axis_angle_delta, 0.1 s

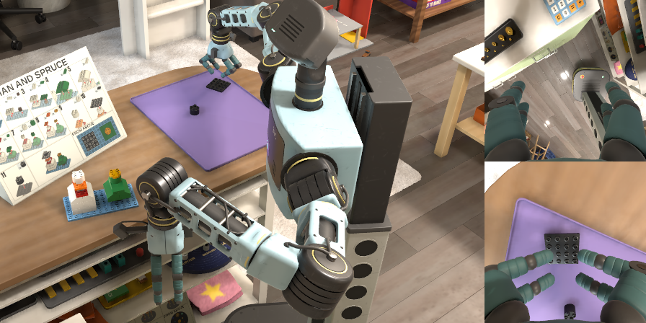R 176 -760 49, 0 0 -100, -82 58 0, 28, tips 18 -22 109, 19 22 109, -19 22 109, -19 -22 109. L 369 323 287, 0 0 -100, 0 -100 0, 112, tips 19 66 131, 19 -66 131, -19 -66 131, -19 66 131. Base. Camera 350 1160 1231, -11 -77 -63, -99 11 3

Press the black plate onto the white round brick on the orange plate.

right position: 0.1 0.1 0.0; gripper: 2.8; thumb: 0.0 0.0 0.0; index: 0.0 0.0 0.0; middle: 0.0 0.0 0.0; ring: 0.0 0.0 0.0
left position: 0.0 0.0 0.0; rotation: -0.78 -0.62 0.01 0.1
base: 0.0 0.0 0.0
